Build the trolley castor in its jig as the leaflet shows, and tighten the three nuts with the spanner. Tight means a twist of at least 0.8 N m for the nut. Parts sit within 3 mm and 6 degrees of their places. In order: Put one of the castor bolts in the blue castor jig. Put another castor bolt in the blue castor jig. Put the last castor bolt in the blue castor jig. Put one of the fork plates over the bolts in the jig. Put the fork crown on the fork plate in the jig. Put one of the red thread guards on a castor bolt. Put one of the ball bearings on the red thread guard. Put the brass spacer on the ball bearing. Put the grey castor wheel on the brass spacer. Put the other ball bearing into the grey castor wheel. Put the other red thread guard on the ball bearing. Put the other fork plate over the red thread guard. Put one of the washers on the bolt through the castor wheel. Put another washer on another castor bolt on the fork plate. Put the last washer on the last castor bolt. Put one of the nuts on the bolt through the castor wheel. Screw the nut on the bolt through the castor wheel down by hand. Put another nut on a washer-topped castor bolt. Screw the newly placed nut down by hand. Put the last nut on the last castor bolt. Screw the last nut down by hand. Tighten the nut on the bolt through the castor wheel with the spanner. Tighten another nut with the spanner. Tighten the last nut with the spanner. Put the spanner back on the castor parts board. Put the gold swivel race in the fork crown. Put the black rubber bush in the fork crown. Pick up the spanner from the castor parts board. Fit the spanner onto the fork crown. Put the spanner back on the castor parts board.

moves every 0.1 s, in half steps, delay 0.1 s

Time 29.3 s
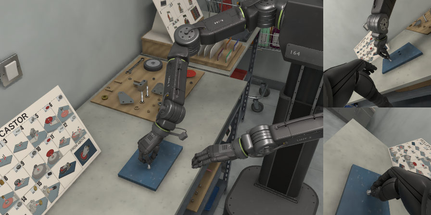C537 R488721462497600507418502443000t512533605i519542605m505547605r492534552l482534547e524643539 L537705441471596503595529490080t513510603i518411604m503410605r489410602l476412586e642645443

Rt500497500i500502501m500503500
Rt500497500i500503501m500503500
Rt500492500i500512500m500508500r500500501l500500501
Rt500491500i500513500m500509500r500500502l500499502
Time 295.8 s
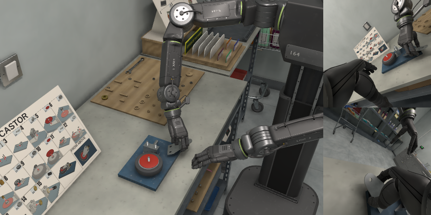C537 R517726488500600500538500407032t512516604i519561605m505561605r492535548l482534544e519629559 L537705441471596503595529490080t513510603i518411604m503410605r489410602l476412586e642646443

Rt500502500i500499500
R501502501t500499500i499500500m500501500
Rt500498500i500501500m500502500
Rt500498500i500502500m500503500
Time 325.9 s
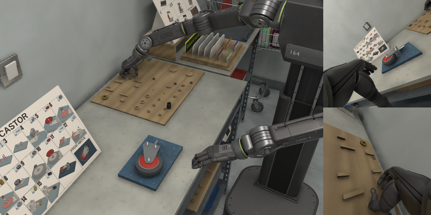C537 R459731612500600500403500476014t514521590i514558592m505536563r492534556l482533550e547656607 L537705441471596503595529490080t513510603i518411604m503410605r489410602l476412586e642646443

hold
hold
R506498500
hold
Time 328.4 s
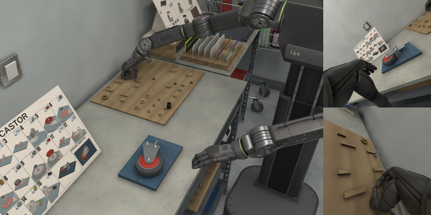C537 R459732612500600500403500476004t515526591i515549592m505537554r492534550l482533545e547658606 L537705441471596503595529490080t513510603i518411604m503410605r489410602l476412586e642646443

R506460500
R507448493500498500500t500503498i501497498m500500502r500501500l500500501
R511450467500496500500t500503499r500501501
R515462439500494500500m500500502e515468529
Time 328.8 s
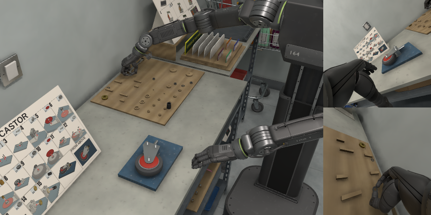C537 R459726612500600500403500476005t515526590i515549592m505537555r492535549l482534544e549654610 L537705441471596503595529489080t513510603i518411604m503410605r489410602l476412586e642646443

R520476411500494500500r500500501l500500501e511470522
R521482391499492501500
R523486378497492500500
R525490368499490499500
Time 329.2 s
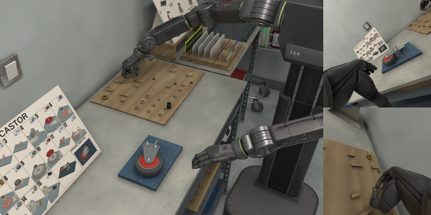C537 R462722596499600501404500472005t515526591i516549592m505537556r492535550l482534545e551648615 L537705441471596503595529490080t513510603i518411604m503410605r489410602l476412586e642646443

R529490360499490499500e481492487
R532488357499490499500e483506483
R530484362499492501500e469492477
R528484366499492501500t500502499i500498500m500499501r500500501e437440462
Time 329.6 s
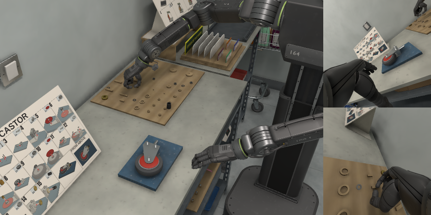C537 R466720572500600501406500466001t515528590i516547590m505537556r492535550l482534545e548646614 L537705441471596503595529490080t513510603i518411604m503410605r489410602l476412586e642646443

R502498506500500500500t500502501i500499502m500499506r500499506l501499505e499500499
Rt500504501i500497501
Rt500504501i500497501
Rt500505500i500497500l500500501
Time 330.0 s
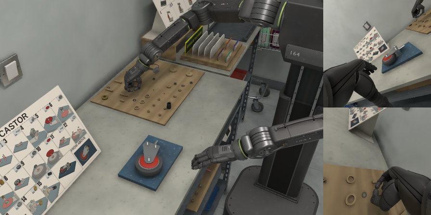C537 R467720568500600501406500466000t515531591i516544592m505536562r492534555l482533550e547644613 L537705441471596503595529490080t513510603i518411604m503410605r489410602l476412586e642646443

Rt500505500
Rt500500499i500499499
R504504499500498500500t500497499i500501499e500510497
R507514499500496500500t500493500i499507500e506524495
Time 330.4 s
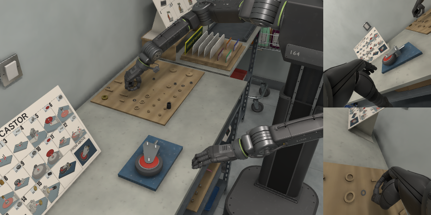C537 R467720569500600501406500466000t514533591i516544592m505536562r492534556l482533550e547645613 L537705441471596503595529490080t513510603i518411604m503410605r489410602l476412586e642646443

R504518504500492503500t500489501i499513500e523562490
R505524503499490501500t500490500i499513500e545606476
R507524496497492500500e542604469
R509516492499494499500i499503500e524566473
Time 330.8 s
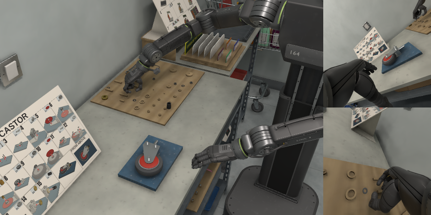C537 R467724570499600501408500462011t514522591i515557592m505536562r492534556l482533550e551655612 L537705441471596503595529489080t513510603i518411604m503410605r489410602l476412586e642646443

R506506495
hold
hold
hold
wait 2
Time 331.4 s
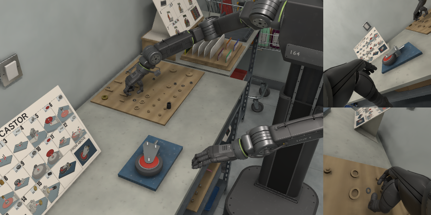C537 R468725569500600500408500460014t514521590i514558592m505536562r492534556l482533550e555663609 L537705441471596503595529490080t513510603i518411604m503410605r489410602l476412586e642646443

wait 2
R502508496
R500518494
R499526493e497522481
R502526493e503532476
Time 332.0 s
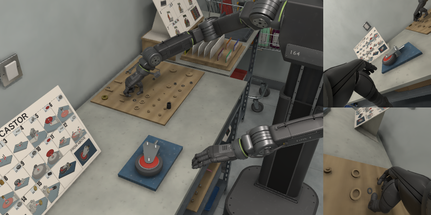C537 R467727568500600500408500460014t514521590i514558592m505536562r492534556l482533550e554664608 L537705441471596503595529490080t513510603i518411604m503410605r489410602l476412586e642646443

R503522495e506532476
R504518496e505524482
R504514499e504516486
R503510500e501514489
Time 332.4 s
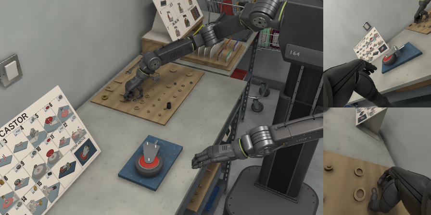C537 R467732567500600500408500460014t514521590i514558592m505536562r492534556l482533550e555668604 L537705441471596503595529490080t513510603i518411604m503410605r489410602l476412586e642646443

R503504500
hold
hold
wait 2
R503502500
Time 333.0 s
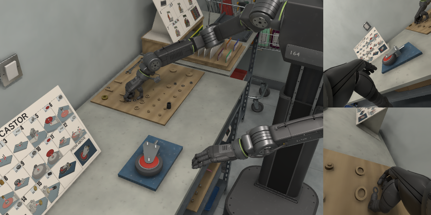C537 R467733567500600500408500460014t514521590i514558591m505536562r492534556l482533550e556670603 L537705441471596503595529490080t513510603i518411604m503410605r489410602l476412586e642646443

hold
hold
Ri500501500
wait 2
Ri500501501
hold
Rt500502500i500499501
Rt500505500i500496501
hold
R504500502i500496500
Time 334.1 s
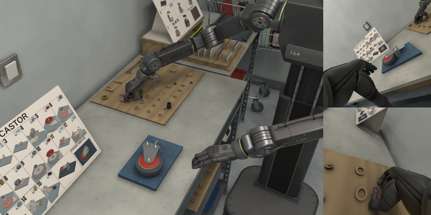C537 R467733567500600500408500460010t514524590i514556591m505536562r492534556l482533550e556670603 L537705441471596503595529490080t513510603i518411604m503410605r489410602l476412586e642646443

Ri500496500
Rt500501500i500496500
Rt500502500i500496501
Rt500502500i500496501
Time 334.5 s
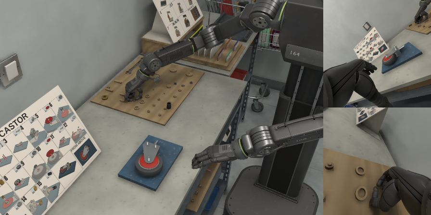C537 R467733567500600500408500460005t515526590i515552591m505536562r492534556l482533550e556670603 L537705441471596503595529490080t513510603i518411604m503410605r489410602l476412586e642646443

Rt500501500i500498501
Rt500500499i500498499r500500499l500500499
Rt501503498i501497498m500500497r500500497l500500498
hold
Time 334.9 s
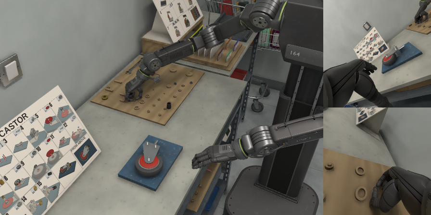C537 R467733567500600500408500460004t515526590i515550591m505536562r492534555l482533550e556670603 L537705441471596503595529490080t513510603i518411604m503410605r489410602l476412586e642646443

Rt500505499i500496499m500500497r500500498l501500498
Ri500496499m500500497r500500498l501500498
Rr500500498
R503500500t500504498m500500497r500500498l500500498
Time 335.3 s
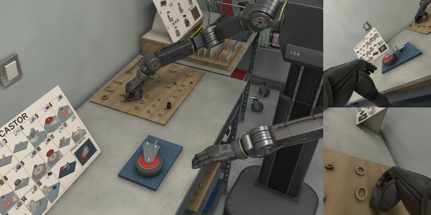C537 R467733567500600500408500460004t515527591i515551591m505536558r492534552l483533547e556670603 L537705441471596503595529490080t513510603i518411604m503410605r489410602l476412586e642646443

R503496500
R503480500m500500498r499500498l500500498
R503458500
R501430501t500503498m500501499r500501499l500501499
R501406501t500502499i500497499m500501500
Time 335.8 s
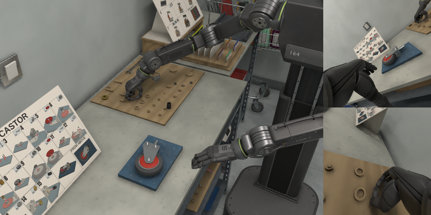C537 R467730567500600501408500460004t515527590i515551592m505536555r492534550l482533545e556669604 L537705441471596503595529490080t513510603i518411604m503410605r489410602l476412586e642646443

R504384499m500500501l500501501e497466527
R506374492t500503499e494466524
R512382463499496499500t500504499i501496498e487470512
R519402430t501503499i501497499l500500499
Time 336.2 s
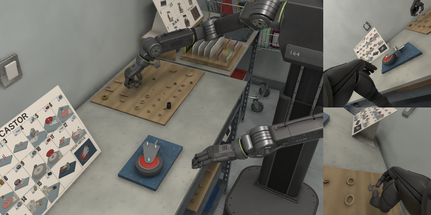C537 R468712567499600500408500460002t515528590i515548591m505537555r492535549l482534545e556664610 L537705441471596503595529490080t513510603i518411604m503410605r489410602l476412586e642646443

R503502503500500500500t500500501i500499501m500500507r500499506l500499505e499500499
Rt500503501i500497501
Ri500496501
Rt500504500
